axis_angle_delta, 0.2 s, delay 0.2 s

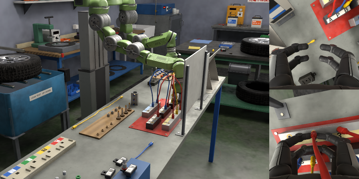R 681 -212 36, 11 -1 -99, -13 -99 0, 9, tips 19 -12 131, 18 12 131, -18 5 129, -18 -5 129. L 539 16 166, 17 -10 -98, -52 -85 0, 27, tips 18 22 130, 18 -22 130, -18 -22 130, -18 22 130. Base. Camera 1167 -1797 720, -43 84 -34, 89 46 1

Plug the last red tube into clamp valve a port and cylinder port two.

right position: -0.4 0.1 -0.4; rotation: 0.13 0.99 0.08 0.7; gripper: 1.2; thumb: 0.0 -0.2 0.0; index: 0.0 0.2 0.0; middle: 0.0 0.5 0.0; ring: 0.0 -0.6 0.0
left position: 0.0 0.0 0.0; gripper: 2.7; thumb: 0.0 0.1 0.0; index: 0.0 0.0 0.0; middle: 0.0 0.0 0.0; ring: 0.0 0.0 0.0
base: 0.0 0.0 0.0
